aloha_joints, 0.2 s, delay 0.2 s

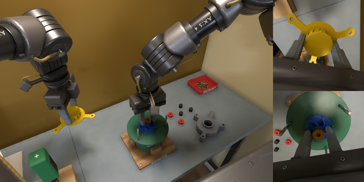R joints 136 -13 -127 102 -35 35 -152, 437 45 948, 0 0 -100, 2 100 0, 31. L joints 136 30 -130 103 -68 35 40, 516 282 1020, 0 0 -100, 90 -43 0, 55. Torso joints 626. Camera 70 231 1432, 71 -29 -65, -41 -91 -4
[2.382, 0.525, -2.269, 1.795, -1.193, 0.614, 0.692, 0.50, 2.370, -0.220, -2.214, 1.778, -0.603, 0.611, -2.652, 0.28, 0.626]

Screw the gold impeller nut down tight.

[2.383, 0.526, -2.269, 1.796, -1.193, 0.614, 0.692, 0.41, 2.290, -0.175, -2.096, 1.761, -0.790, 0.581, -1.856, 0.00, 0.626]
